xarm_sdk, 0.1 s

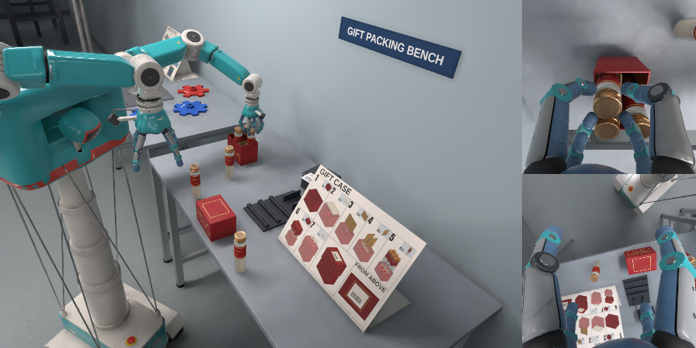R 468 -37 416, 0 0 -100, 0 100 0, 126, tips 0 -73 123, 72 0 123, 0 72 123, -72 0 123. L 356 650 157, -1 1 -100, 26 -97 -1, 45, tips 0 29 123, 28 0 124, 0 -29 123, -28 0 123. Base. Camera 1082 -638 916, -38 74 -56, 88 48 4
right.set_servo_cartesian([468.5, -36.8, 416.3, -180.0, -0.1, 180.0])
right.set_gripper_position(850)
right.move_thumb(0.0, -72.6, 123.2)
right.move_index(72.4, 0.0, 123.3)
right.move_middle(0.0, 72.4, 123.3)
right.move_ring(-72.4, 0.0, 123.3)
left.set_servo_cartesian([356.2, 649.9, 157.2, -179.2, 0.3, 15.1])
left.set_gripper_position(301)
left.move_thumb(0.0, 28.9, 123.0)
left.move_index(28.2, 0.0, 123.5)
left.move_middle(0.0, -29.1, 123.4)
left.move_ring(-28.0, 0.0, 123.2)
base.move(0.0, 0.0, 0.0)

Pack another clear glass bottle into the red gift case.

right.set_servo_cartesian([468.4, -36.8, 416.4, -180.0, 0.0, 180.0])
right.move_thumb(0.0, -72.5, 123.2)
left.set_servo_cartesian([356.0, 649.8, 161.0, -179.2, 0.3, 15.1])
left.set_gripper_position(297)
left.move_thumb(0.0, 29.2, 122.7)
left.move_index(28.1, 0.0, 123.6)
left.move_middle(0.0, -28.7, 123.3)
left.move_ring(-28.6, 0.0, 123.5)
base.move(-0.3, 0.0, 0.0)
